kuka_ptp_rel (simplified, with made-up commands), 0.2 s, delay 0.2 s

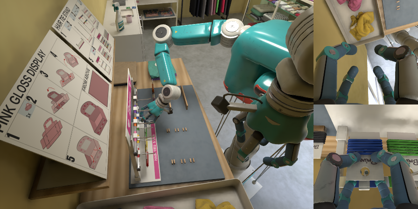R joints 62 64 -92 114 27 -71 68, 483 -349 136, 57 -28 -77, 80 39 45, 27, tips 0 -20 123, 20 0 124, 0 20 123, -20 0 123. L joints 114 41 -75 62 -67 109 -40, 503 141 552, 0 0 -100, 0 -100 0, 42, tips 0 28 123, 28 0 123, 0 -28 123, -28 0 123. Torso joints 566. Base. Camera 750 185 861, -37 -58 -72, -82 57 -3

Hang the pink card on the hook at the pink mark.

R: PTP_REL {A1 1.10, A2 2.19, A3 0.98, A4 4.65, A5 1.70, A6 -2.61, A7 0.07}
R: GRIP(36.6)
L: PTP_REL {A1 0.01, A2 -0.04, A3 -0.01, A4 -0.05, A5 -0.01, A6 0.01, A7 -0.01}
L: GRIP(42.0)
